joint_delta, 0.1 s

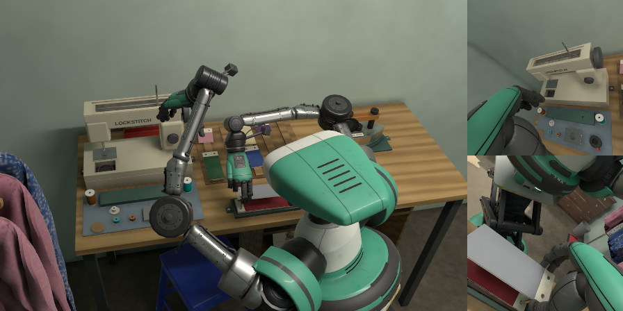R joints 121 46 -98 103 137 -86 -88, 430 -98 867, -1 3 -100, -79 61 3, 50, tips 16 14 124, 24 79 125, 6 79 125, -10 43 56, -22 42 51. L joints 128 15 -56 79 67 -115 54, 549 26 1156, 0 0 -100, -100 0 0, 96, tips 15 12 123, 21 -106 124, 4 -106 125, -13 -107 122, -28 -104 102. Torso joints 115. Base. Camera -183 771 1986, 45 -59 -67, -78 -63 4

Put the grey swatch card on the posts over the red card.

R492506496499490494490485t502523495i499487498m500488497r500499500l500500500 B500500500
